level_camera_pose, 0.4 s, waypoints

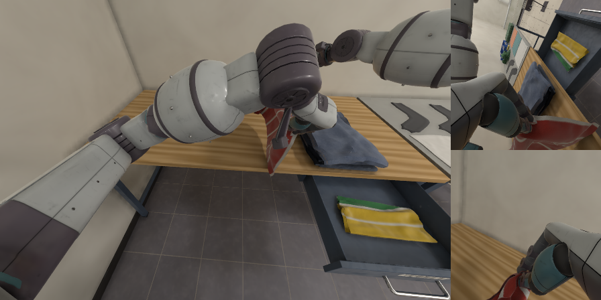R 248 245 695, -42 87 24, -16 -34 93, 0, tips 20 44 154, 31 61 154, 6 63 155. L 201 262 353, -1 79 61, -100 0 -1, 0, tips 19 -52 154, 29 -64 155, 5 -64 155. Base. Head 5 45. Camera 1329, 0 71 71, 100 0 0
R562561424458587524484466593000t500500500i500500500m500500500 L550566338499579561400500499000t500500500i500500500m500500500 B500500500 E500500

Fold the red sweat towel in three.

R561563424457587525483465592000t505534486i497480491m501488494 L549567339t506468486i499522490m501510495
